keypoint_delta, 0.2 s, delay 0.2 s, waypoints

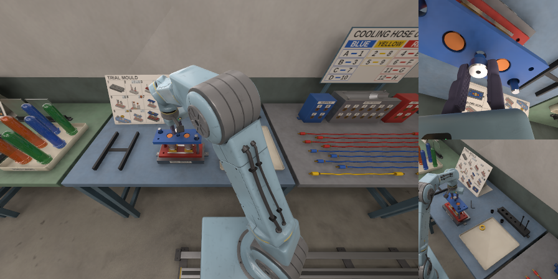R -155 432 453, 0 100 0, -70 0 -71, 25. Base. Head 0 47. Camera 617, 0 73 68, 100 0 0

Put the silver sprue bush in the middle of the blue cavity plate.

R500511500483499482517499517 B500501500 E499500
